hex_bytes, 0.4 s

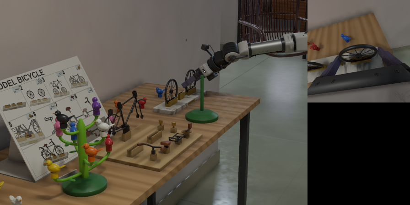R 148 566 2092, -68 62 38, 49 1 87, 110. Camera 637, -1 30 95, 100 2 0

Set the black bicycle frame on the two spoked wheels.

8097EC6C6800800800000
